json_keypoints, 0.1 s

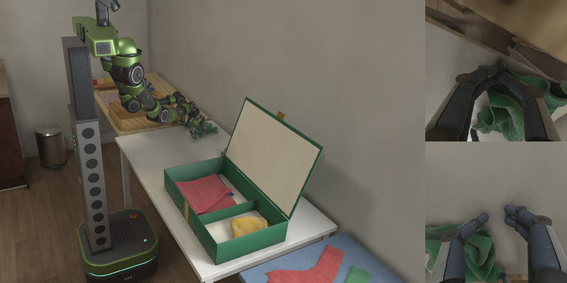R 622 101 18, 1 0 -100, -100 -7 -1, 26, tips 0 -22 145, 12 22 147, -12 22 147. L 618 304 18, 1 0 -100, 93 36 1, 0, tips 0 10 145, 12 -4 147, -12 -4 146. Base. Camera -358 -1929 1185, 42 78 -47, 89 -45 5
{"right": {"points": [620.9, 101.4, 138.0, 644.9, 103.1, 18.1, 598.5, 99.7, 17.8], "thumb": [0.0, -21.7, 145.4], "index": [11.5, 22.0, 147.1], "middle": [-11.5, 21.7, 147.1]}, "left": {"points": [617.0, 303.4, 138.0, 627.5, 307.3, 18.1, 608.8, 300.0, 17.9], "thumb": [0.0, 10.2, 144.5], "index": [11.5, -3.5, 146.9], "middle": [-11.5, -3.6, 146.4]}, "base": [0.0, 0.0, 0.000]}

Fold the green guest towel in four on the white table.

{"right": {"points": [621.0, 101.9, 140.9, 645.1, 103.6, 21.1, 598.6, 100.2, 20.8], "thumb": [0.0, -21.6, 145.4], "index": [11.5, 20.7, 147.0], "middle": [-11.5, 22.3, 147.3]}, "left": {"points": [616.4, 303.5, 135.0, 626.2, 307.2, 15.0, 607.6, 299.9, 14.9], "thumb": [0.0, -17.8, 127.5], "index": [11.5, 21.3, 132.4], "middle": [-11.5, 18.1, 133.7]}, "base": [0.0, -0.2, 0.000]}
